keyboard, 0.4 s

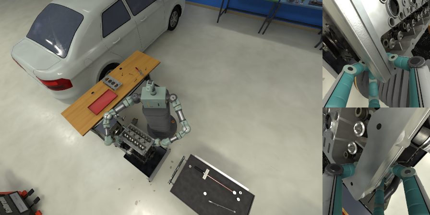R -636 1613 502, 28 86 42, -54 50 -68, 30, tips 0 -24 142, 14 15 147, -16 20 147. L -246 1637 453, -69 67 27, -53 -72 45, 24, tips 0 24 144, -2 -16 143, -12 -16 142. Base. Camera 2515, -7 87 49, 100 9 0

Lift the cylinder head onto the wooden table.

R> d1 r1 w1 x15 L> d1 r6 w1 x15
